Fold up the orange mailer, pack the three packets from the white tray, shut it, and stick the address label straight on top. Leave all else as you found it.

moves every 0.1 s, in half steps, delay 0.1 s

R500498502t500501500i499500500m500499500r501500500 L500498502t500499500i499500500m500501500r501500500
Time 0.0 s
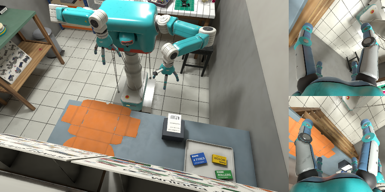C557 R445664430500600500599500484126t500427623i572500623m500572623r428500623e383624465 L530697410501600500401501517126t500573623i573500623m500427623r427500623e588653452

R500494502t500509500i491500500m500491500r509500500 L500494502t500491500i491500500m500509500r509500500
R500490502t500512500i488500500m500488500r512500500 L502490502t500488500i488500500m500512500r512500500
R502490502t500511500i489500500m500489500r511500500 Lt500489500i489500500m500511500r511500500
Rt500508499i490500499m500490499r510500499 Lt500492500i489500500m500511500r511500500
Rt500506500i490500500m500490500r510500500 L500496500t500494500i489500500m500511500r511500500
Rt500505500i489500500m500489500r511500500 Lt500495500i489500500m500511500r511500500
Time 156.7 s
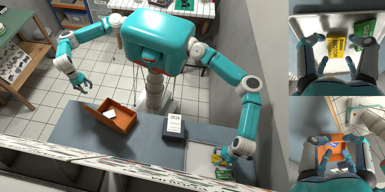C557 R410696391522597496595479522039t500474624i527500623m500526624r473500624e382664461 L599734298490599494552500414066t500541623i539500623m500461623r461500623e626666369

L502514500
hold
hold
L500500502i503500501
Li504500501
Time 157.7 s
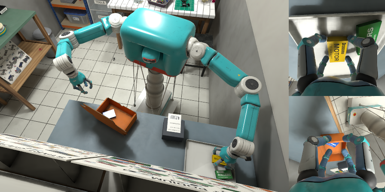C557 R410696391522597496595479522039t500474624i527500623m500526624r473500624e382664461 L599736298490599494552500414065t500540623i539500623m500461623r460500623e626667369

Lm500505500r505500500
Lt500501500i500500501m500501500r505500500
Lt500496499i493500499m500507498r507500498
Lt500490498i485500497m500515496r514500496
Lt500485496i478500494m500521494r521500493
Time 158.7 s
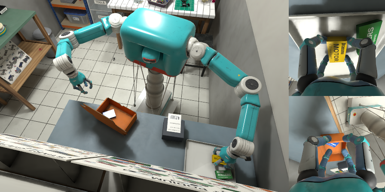C557 R410696391522597496595479522039t500474624i527500623m500526624r473500624e382664461 L599736298490599494552500414057t500535622i535500623m500465622r465500622e626667369

L502488500
L502476500
L500466500
L500462502
L500464502
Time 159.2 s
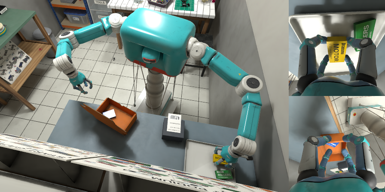C557 R410696391522597496595479522039t500474624i527500623m500526624r473500624e382664461 L599730298490599494552500414057t500535622i535500623m500465622r465500622e627664369

L502472502
L502482500
hold
hold
hold
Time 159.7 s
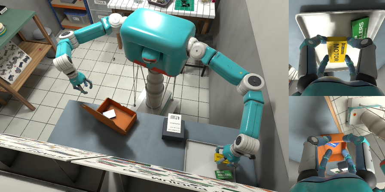C557 R410696391522597496595479522039t500474624i527500623m500526624r473500624e382664461 L599726298490599494552500414057t500535622i535500623m500465622r465500622e627662370

L481486510500494502500
L459472520500488502500
L443460527500486500500
L434456529500484500500
L428454532500480500500
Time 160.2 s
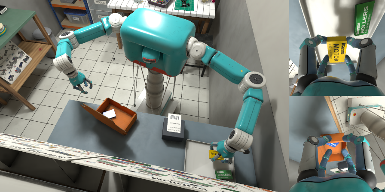C557 R410696391522597496595479522039t500474624i527500623m500526624r473500624e382664461 L585718304490599492562500422057t500535622i535500623m500465622r465500622e628659370

L427454533502480500500
L423458535502480502500
L419468536502480502500e481494484
L414478537502478500500
L410486540500478500500
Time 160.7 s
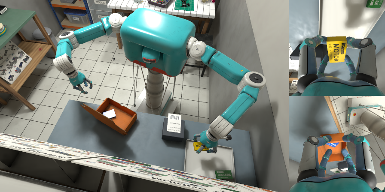C557 R410696391522597496595479522039t500474624i527500623m500526624r473500624e382664461 L565710312491599491575501434057t500535622i535500623m500465622r465500622e623657366

L407494541500478502500
L405496543502476502500
L405496543502476500500
L405496543502476500500
L405496541502476502500
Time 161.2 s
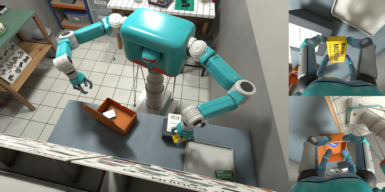C557 R410696391522597496595479522039t500474624i527500623m500526624r473500624e382664461 L536709324492599490589502454057t500535622i535500623m500465622r465500622e609663358

L403498543500476502500
L405498543500476500500i481499494m499519495r519499495
L405496543500476502500i481499494m499519495r519499495e415508478
L405496541502476502500i481499494m499519495r519499495
L407496541502478500500i481499494m499519495r519499495
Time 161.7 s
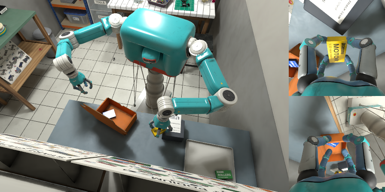C557 R410696391522597496595479522039t500474624i527500623m500526624r473500624e382665461 L512709334494599489596503473057t500535622i535500622m500465623r465500623e586667351

L405496543500478502500i481499494m499519494r519499495
L405498543500476502500i481499494m498519494r519499495
L407500543500474502500i481499494m498519494r519499495
L411502542500474500500i481499494m498519494r519499495
L413504543502474500500i481499494m498519494r519499495
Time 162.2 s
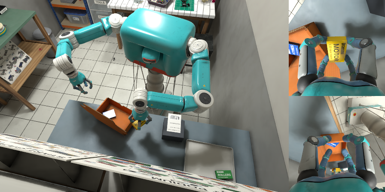C557 R410696391522597496595479522039t500474624i527500623m500526624r473500624e382664461 L486710346496599488600504497057t500535622i535500622m500465623r465500623e559668351

L415508541500474502500i481499494m498519494r519499495
L420512540500476502500i481499494m498519494r519499495
L423514537500476502500i481499494m498519494r519499495
L440526530500482502500i481499495m498519495r519499495
L459538520500488502500i481499495m498519495r519499495
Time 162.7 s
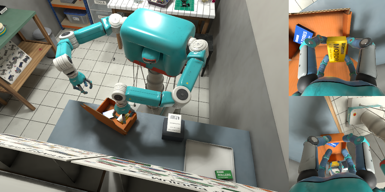C557 R410696391522597496595479522039t500474624i527500623m500526624r473500624e382664461 L464714355498599488598505519057t500535622i535500622m500465623r465500623e537670360

L480552508i481499494m498519494r519499495
L492560500500498500500i481499494m498519494r519499495
L498558500i481499494m498519494r519499495
L500550500i481499494m498519494r519499495
L500540500500500502500i481499494m498519494r519499494e501516504
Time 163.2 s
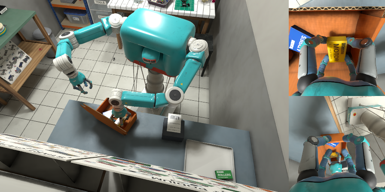C557 R410696391522597496595479522039t500474624i527500623m500526624r473500624e382664461 L461730356498599488597504522057t500535622i535500623m500465623r465500623e535678363

L502530500i481499494m498519494r519499494
L502520500i481499494m498519494r519499494
L502516502i481499494m498519494r519499495
Li481499494m498519494r519499495
Li481499494m498519494r519499495
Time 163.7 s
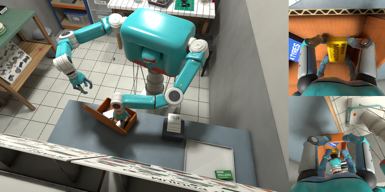C557 R410696392522597496595479522039t500474624i527500623m500526624r473500624e382664461 L461736356498599488597505522056t500535622i535500622m500465623r465500623e535680364

Li481499494m498519494r519499494
Li481499494m498519494r519499494
Lt500491498i486499496m498515496r514499496
Lt500497499i495500499m499505499r505500499
L502500502t500501500i501500500m500499500r499500500
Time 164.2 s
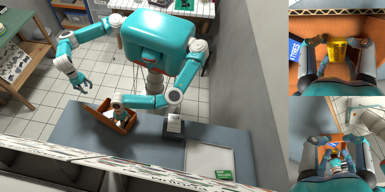C557 R410696391522597496595479522039t500474624i527500623m500526624r473500624e382664461 L461736356498599488597505522057t500535622i535500622m500465623r464500623e535680364

L502496502t500502500i502500500m500498500r498500500
L502488502t500503500i503500500m500497500r497500500
L502468502t500504500i504500500m500496500r496500500
L502448502t500508500i508500500m500492500r492500500
L503432503t500507501i507500501
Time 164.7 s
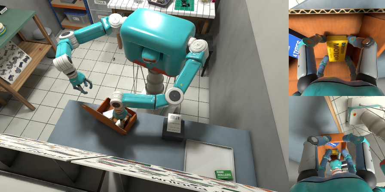C557 R410696391522597496595479522039t500474624i527500623m500526624r473500624e382664461 L461730356498599488597505522068t500541622i540500622m500459623r459500623e535677363

L506422501t500504501i505500501m500496500r495500500
L522426494500506498500r498500500
L538438486500512498500
L563456475500518500500
L581468464498524500500i499500500
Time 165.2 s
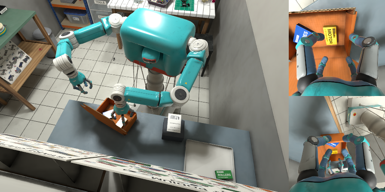C557 R410696391523597496595479522039t500474624i527500623m500526624r473500624e382664461 L470713353497599488599505514076t500545623i545500623m500455623r455500623e543670357

L592478461498526498500e589488466
L595482457500528498500e596486472
L594486453500528498500
L594490453500526498500
L592496450500522498500
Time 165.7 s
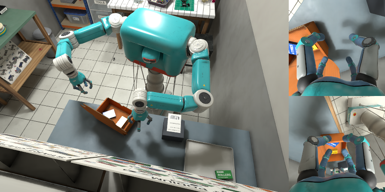C557 R410696391522597496595479522039t500474624i527500623m500526624r473500624e382664461 L495709340495599488599503488076t500545623i545500623m500455623r455500623e569667350

L591498446500522500500
L592498444498522500500
L591498446498522498500
L589500448500524498500
L592500444500524500500
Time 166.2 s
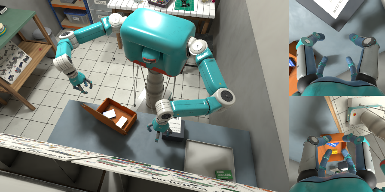C557 R410696391522597496595479522039t500474624i527500623m500526624r473500624e382664461 L521709325494599489594502467076t500545623i545500623m500455623r455500623e593666352

L592500444498522500500
L591500446498522498500
L591500448500522498500
L591498448500522500500
L591498446498524500500
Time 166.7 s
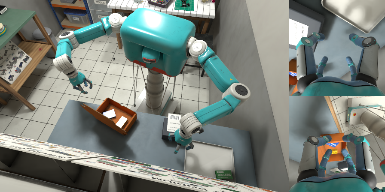C557 R410696391522597496595479522039t500474624i527500623m500526624r473500624e382664461 L546710310492599491585502447076t500545623i545500623m500455623r455500623e609663358

L591500446498524500500
L589500446498522500500e524486511
L587502447498520498500
L580508452498516498500
L575514457498512500500
